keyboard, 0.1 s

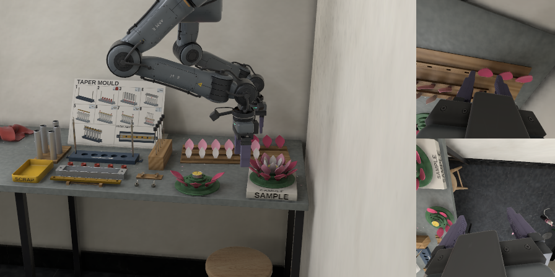R 112 656 1572, 0 100 0, 12 0 -99, 94. L 210 811 2246, 0 100 -2, 100 0 -2, 46. Base. Camera 898, 0 36 93, 100 -1 0

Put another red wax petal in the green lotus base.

L> f10
